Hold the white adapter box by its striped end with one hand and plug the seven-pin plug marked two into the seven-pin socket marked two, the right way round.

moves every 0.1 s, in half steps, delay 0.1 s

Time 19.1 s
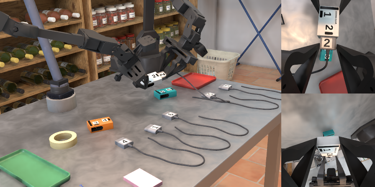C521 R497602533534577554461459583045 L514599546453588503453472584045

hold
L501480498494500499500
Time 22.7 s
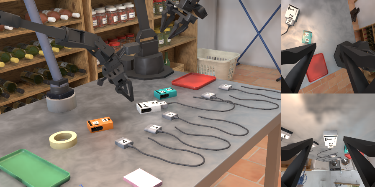C521 R484604511540591511482496598066 L518570573453588501453474584052

R473428488506500492500
R488448494
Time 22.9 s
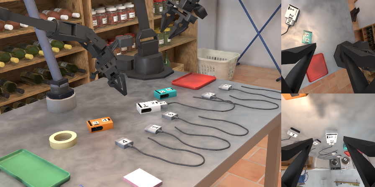C521 R480599509540591511482496598066 L518570573453588501453474584052

hold
hold
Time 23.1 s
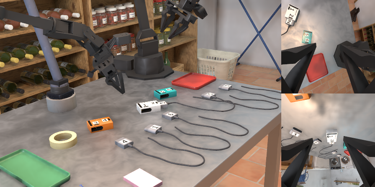C521 R479598508541591512482496598066 L518570573453588501453474584052

hold
hold
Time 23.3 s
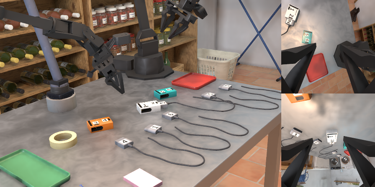C521 R479598508540591511482496598066 L518570573453588501453474584052

hold
hold
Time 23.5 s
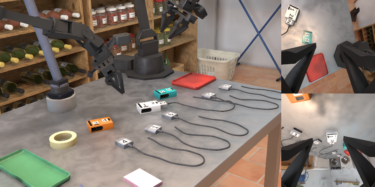C521 R479598508540591511482496598066 L518570573453588501453474584052

hold
hold
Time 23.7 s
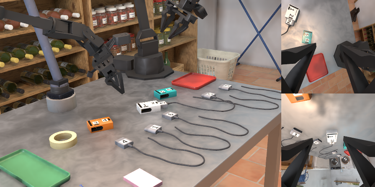C521 R479598508540591511482496598066 L518570573453588501453474584052

hold
hold
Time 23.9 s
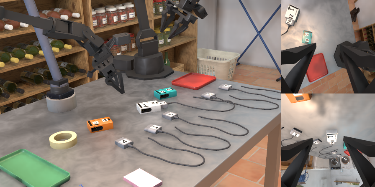C521 R479598508540591511482496598066 L518570573453588501453474584052

done
